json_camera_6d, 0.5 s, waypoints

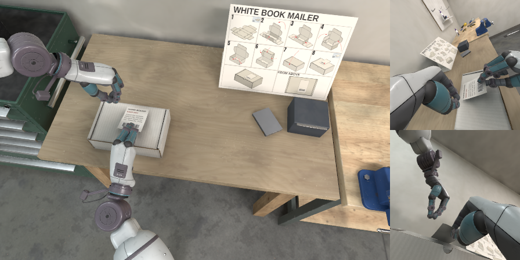R -200 2 803, 10 -68 72, 24 -69 -68, 0, tips 22 52 152, 24 70 154, 9 54 83. L -265 -101 809, 5 44 90, -94 33 -11, 0, tips 21 -52 153, 30 -68 154, 6 -64 154. Base. Camera 1698, 2 -46 -89
{"right": {"position": [-0.200, 0.002, 0.803], "rotation": [-0.965, -0.242, -0.097, 0.241, -0.690, -0.682], "gripper": 0.000, "thumb": [0.022, 0.052, 0.152], "index": [0.024, 0.070, 0.154], "middle": [0.009, 0.054, 0.083]}, "left": {"position": [-0.265, -0.101, 0.809], "rotation": [0.343, 0.837, -0.427, -0.938, 0.328, -0.111], "gripper": 0.000, "thumb": [0.021, -0.052, 0.153], "index": [0.030, -0.068, 0.154], "middle": [0.006, -0.064, 0.154]}, "base": [0.000, 0.000, 0.000]}

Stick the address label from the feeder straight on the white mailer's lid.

{"right": {"position": [-0.196, 0.004, 0.803], "rotation": [-0.969, -0.221, -0.109, 0.235, -0.694, -0.681], "gripper": 0.000, "thumb": [0.023, 0.054, 0.152], "index": [0.025, 0.069, 0.154], "middle": [0.009, 0.054, 0.084]}, "left": {"position": [-0.196, -0.063, 0.861], "rotation": [0.343, 0.838, -0.423, -0.938, 0.327, -0.113], "gripper": 0.000, "thumb": [0.022, -0.055, 0.152], "index": [0.030, -0.066, 0.154], "middle": [0.006, -0.063, 0.154]}, "base": [0.000, 0.000, 0.000]}
